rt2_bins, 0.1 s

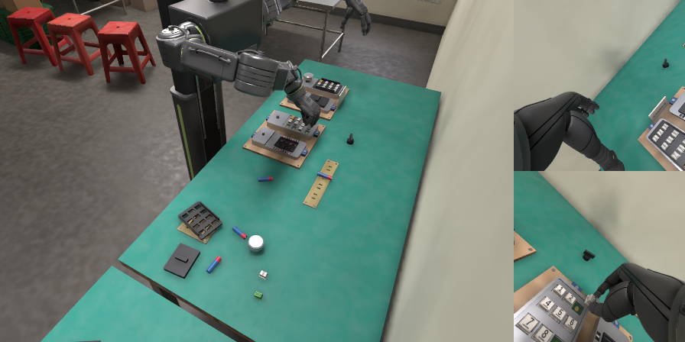R 400 62 74, 3 1 -100, 98 19 3, 1, tips 12 29 104, 14 48 105, 5 38 53, -8 35 47, -18 35 43. L 327 466 264, 0 0 -100, -100 0 0, 81, tips 13 10 103, 18 -89 104, 3 -90 105, -11 -90 102, -24 -88 86. Base. Camera 811 -768 763, -43 55 -72, 79 62 0

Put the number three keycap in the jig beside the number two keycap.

0 128 128 126 128 128 128 255 128 128 128 128 128 128 128 128 128 128 128 128 128 128 128 128 128 128 128 128 128 0 128 128 128 128 128 128 128 128 128 128 128 128 128 128 128 128 128 128
